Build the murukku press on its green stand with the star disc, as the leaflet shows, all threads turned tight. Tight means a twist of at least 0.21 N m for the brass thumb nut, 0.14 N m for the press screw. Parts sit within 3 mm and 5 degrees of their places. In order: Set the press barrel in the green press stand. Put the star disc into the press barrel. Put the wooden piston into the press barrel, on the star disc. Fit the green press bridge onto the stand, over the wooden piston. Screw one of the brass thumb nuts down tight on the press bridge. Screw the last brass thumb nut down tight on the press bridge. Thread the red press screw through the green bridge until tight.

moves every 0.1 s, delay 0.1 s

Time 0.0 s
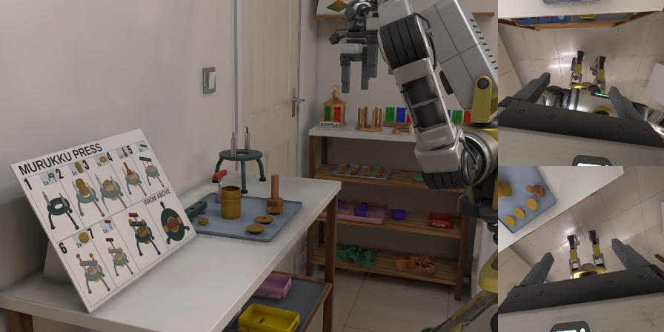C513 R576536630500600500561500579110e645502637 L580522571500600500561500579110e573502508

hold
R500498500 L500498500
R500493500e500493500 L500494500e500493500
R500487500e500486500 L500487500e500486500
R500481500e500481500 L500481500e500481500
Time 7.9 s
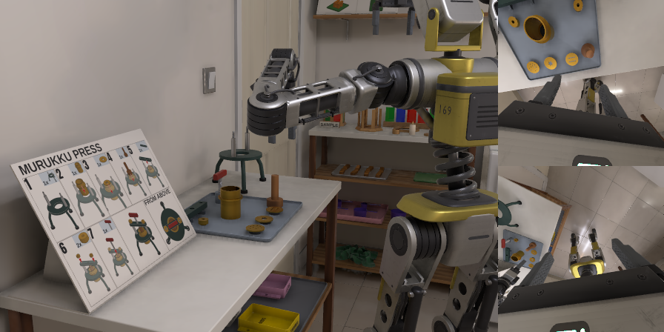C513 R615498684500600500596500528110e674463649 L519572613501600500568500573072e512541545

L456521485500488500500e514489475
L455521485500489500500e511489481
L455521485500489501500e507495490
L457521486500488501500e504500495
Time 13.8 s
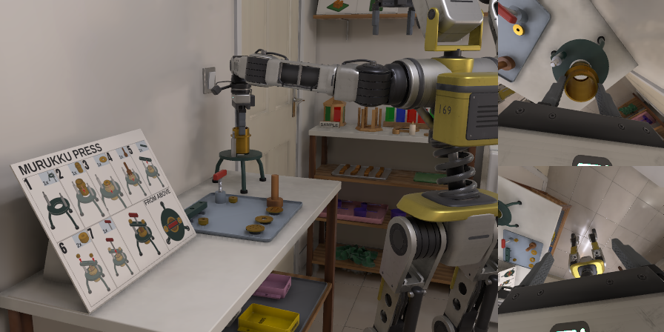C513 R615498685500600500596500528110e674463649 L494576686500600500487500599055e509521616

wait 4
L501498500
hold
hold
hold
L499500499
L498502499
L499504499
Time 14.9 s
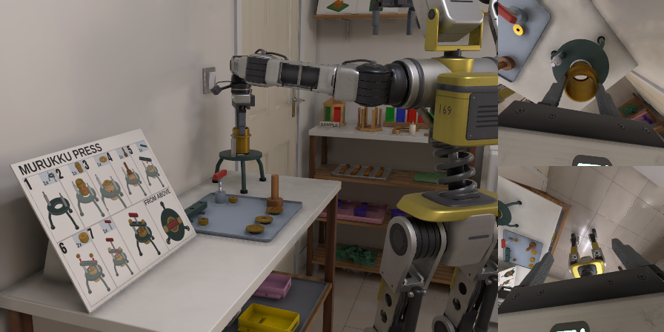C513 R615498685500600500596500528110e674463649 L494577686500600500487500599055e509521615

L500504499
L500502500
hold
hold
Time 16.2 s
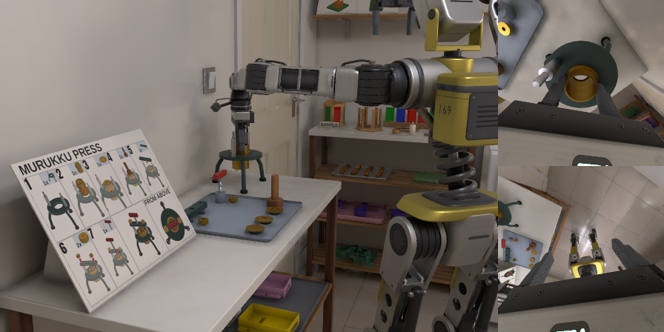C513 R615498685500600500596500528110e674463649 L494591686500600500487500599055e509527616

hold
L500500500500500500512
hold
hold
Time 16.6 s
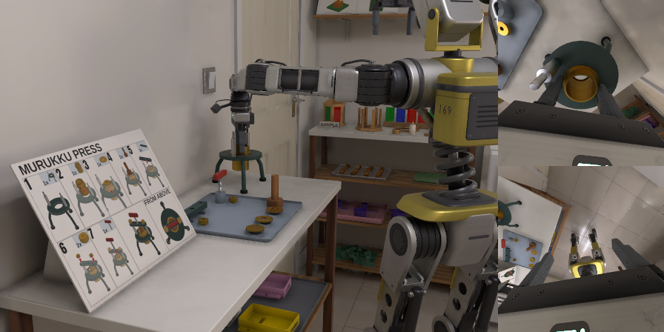C513 R615498684500600500596500528110e674463649 L494591686500600500487500599067e509527616

hold
L500494500
L500483500500499500500
L501470499500498500500
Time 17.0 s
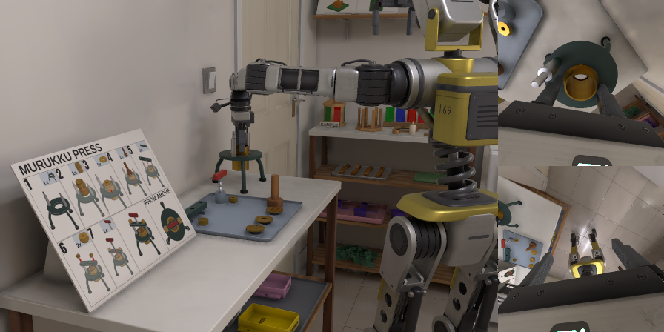C513 R615498685500600500596500528110e674463649 L494588686500600500486500599067e509525616

L501459498500497500500
L501456490500497500500e496481490
L503460478500497500500e492481476
L505475465500496500500
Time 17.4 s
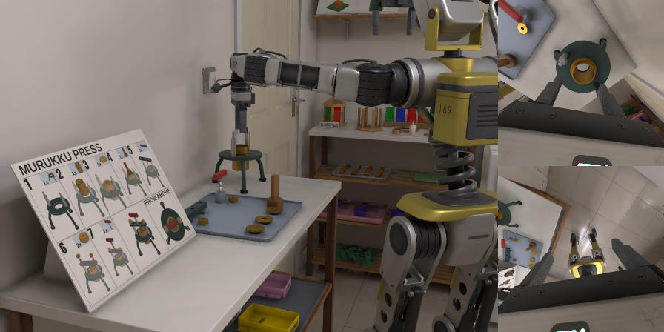C513 R615498685500600500596500528110e674463649 L495570681500600500482500598067e507518610

L507496456499496500500
L508512453499497500500
L508521453500497499500
L508523453500497499494
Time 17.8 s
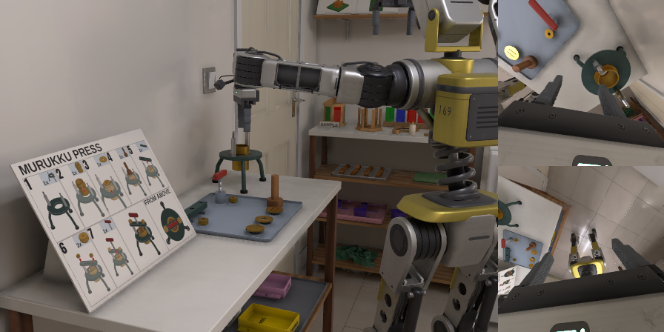C513 R615498684500600500596500528110e674464649 L498573662500600500477500597067e501521590

L508523453500497500500
L508523453499497500500
L508523454499496499500
L508523454500496499500
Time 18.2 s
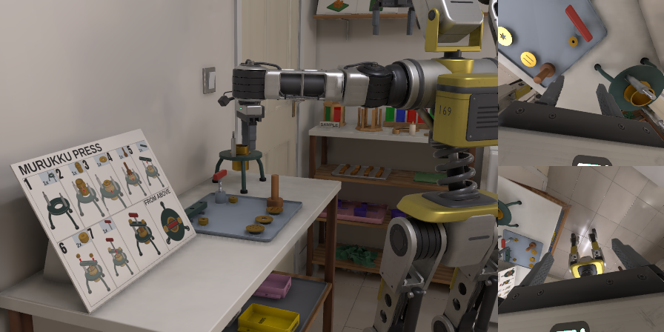C513 R615498684500600500596500528110e674464649 L502583642500600500472500596061e502527570

L507523454500497500500
L507523454499497500500
L508523454499497500500
L508523454500497500500e523510454
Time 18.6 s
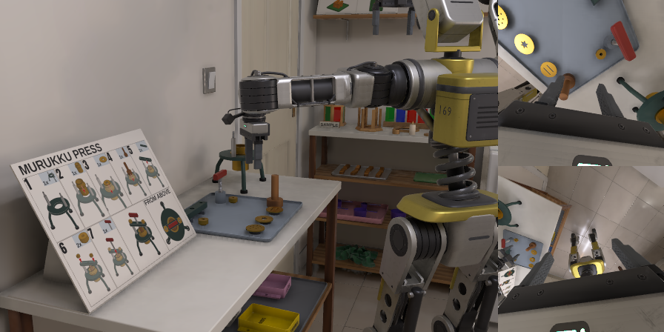C513 R615498684500600500596500528110e674464649 L505593622500600500467500594061e508531550

L508522453500497500500e526509457
L508522454500497500500e529507459
L507523453499497500500e531504462
L507522456500497499500e533501464
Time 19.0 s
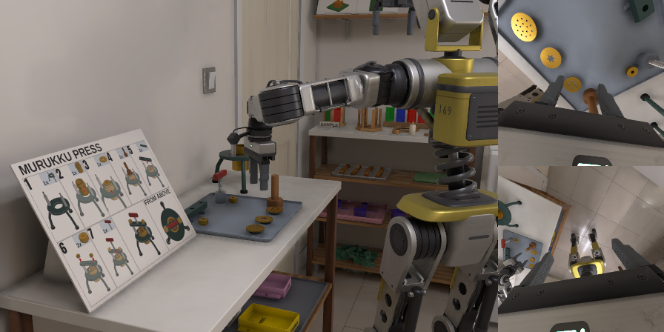C513 R615498685500600500596500528110e674464649 L508602602500600500463500593061e520535532

L507521458500497499500e533498468
L506520467500497500500e525497479
L503519481499498500500e512500490
L501514493499499500500e502501498
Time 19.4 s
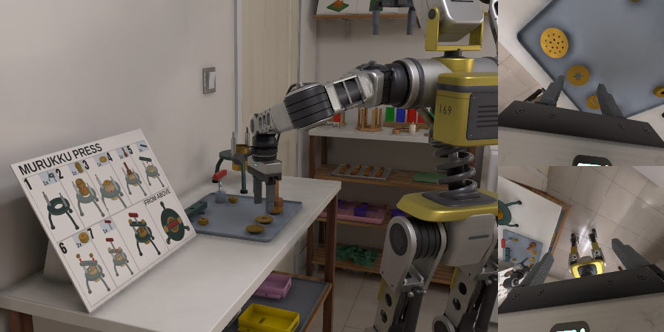C513 R615498684500600500596500528110e674463649 L511611588500600500459500591061e531534522

hold
L500501500
hold
hold
hold
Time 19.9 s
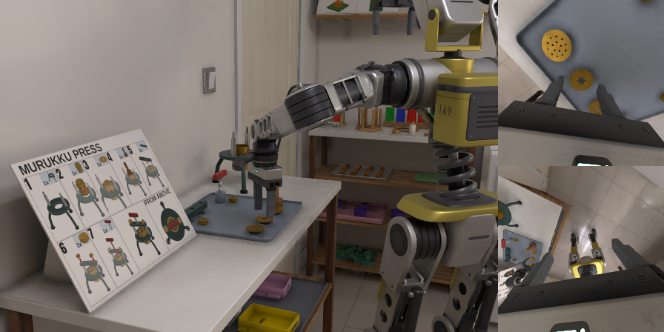C513 R615498684500600500596500528110e674463649 L511613588500600500459500591061e531534522

L500506500
L500511500
L499512500
L499509501
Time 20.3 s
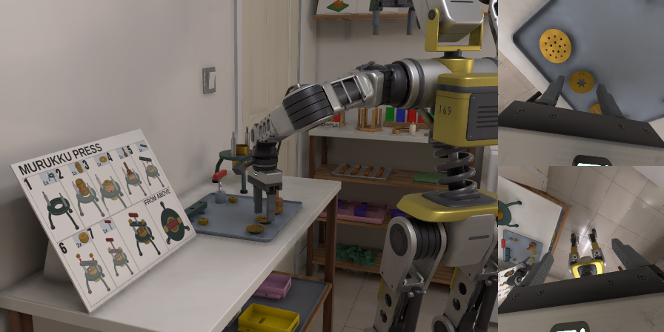C513 R615498684500600500596500528110e674463649 L510616588500600500459500591061e529534523

L500505501
L500502500
hold
hold
L500500500500500500460
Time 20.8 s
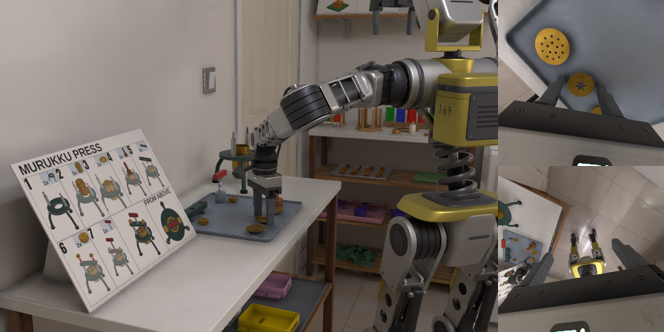C513 R615498684500600500596500528110e674463649 L510618588500600500459500591061e529535524

L500500500500500500460
L500500500500500500460
L500500500500500500490
L500500500500500500490
L500500500500500500490
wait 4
L499489506500499500500
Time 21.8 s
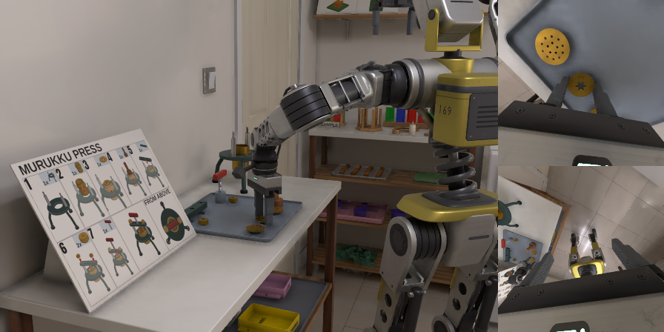C513 R615498684500600500596500528110e674464649 L510618588500600500459500591046e529535524

L498479513e496501503
L496475527500498500500e485504513
L494474539e474505525
L492473545500498500500
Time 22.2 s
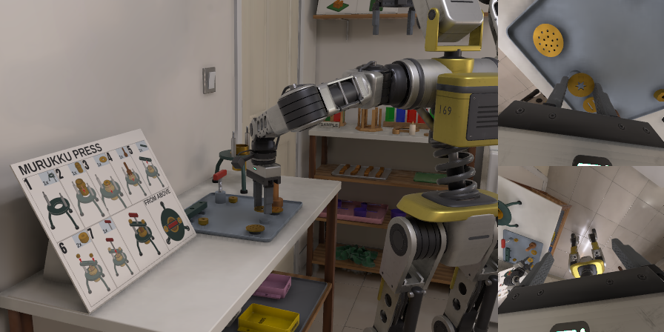C513 R615498684500600500596500528110e674464649 L509609596500600500457500590046e522536530

L492472547501498500500
L492472547500498500500
L492472546500498500500
L492473546500498500500
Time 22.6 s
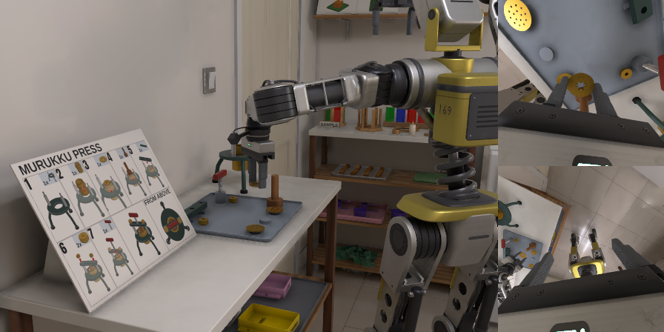C513 R615498684500600500596500528110e674463649 L506597616500600500454500589046e510533547

L492472547501498500500
L493472547501498500500
L493473546500498500500
L492473546500497500500
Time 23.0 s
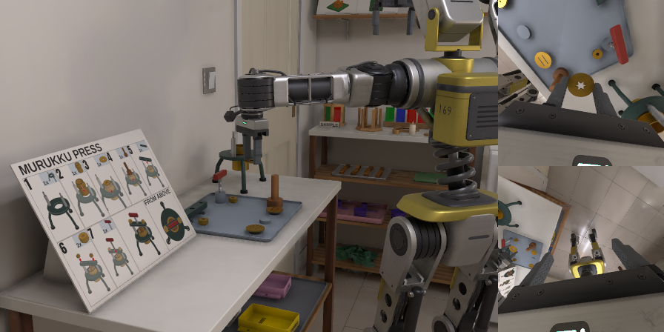C513 R615498684500600500596500528110e674463649 L502585636500600500451500587046e502528566

L492472546e495484546
L492472546501498501500e498482546
L492472546500498501500e502480546
L492473546500498500500
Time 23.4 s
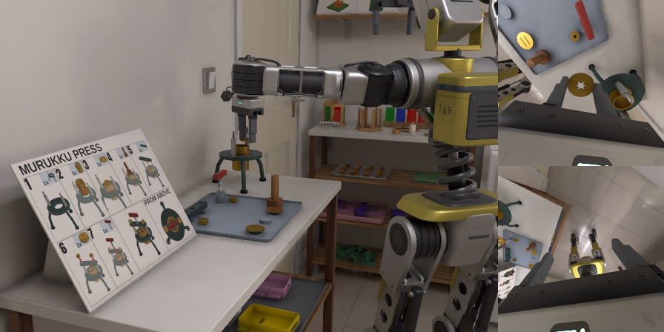C513 R615498684500600500596500528110e674463649 L499573656500600500448500586046e501520586

L492473547501498500500
L492476548501498500500
L492484547500498501500
L493508538500498501500
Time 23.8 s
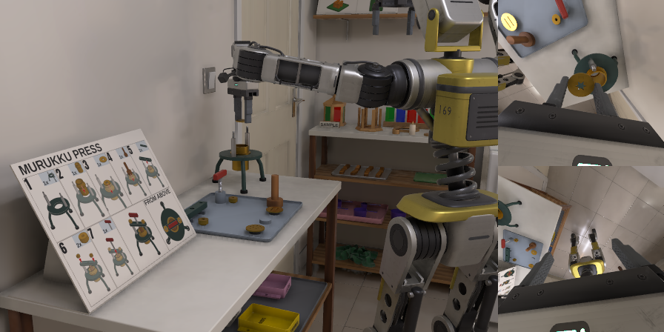C513 R615498684500600500596500528110e674464649 L496562676501600500446500584046e507514608

L495532526500497501500
L496546512
L498547504501498500500
L499539499501498500500
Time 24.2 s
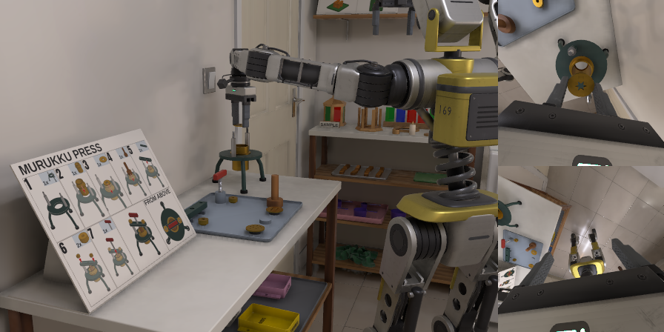C513 R615498685500600500596500528110e674464649 L494576686500600499443500582046e509521616

L499527499
L499513500
L500504500
hold
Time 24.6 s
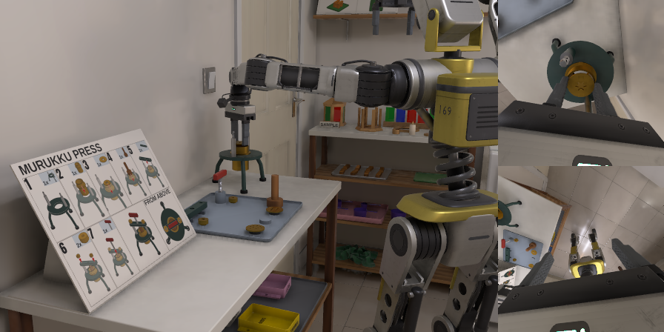C513 R615498684500600500596500528110e674464649 L494586686500600500442500581046e509524616

hold
L500502499
L500504499
hold
